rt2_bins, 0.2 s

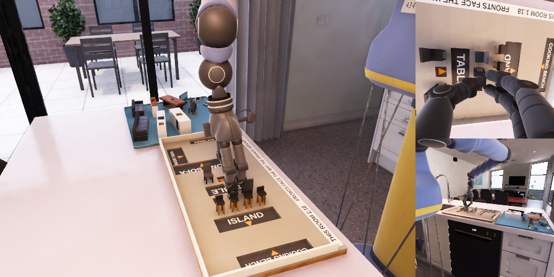R 761 84 85, -9 17 -98, 2 99 16, 0, tips 0 -12 176, 15 10 177, -15 10 178. Base. Camera 992 678 515, -25 -86 -45, -96 29 -3

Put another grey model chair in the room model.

0 128 128 126 128 128 128 255 128 128 128 128 128 128 128 128 128 128 128 128
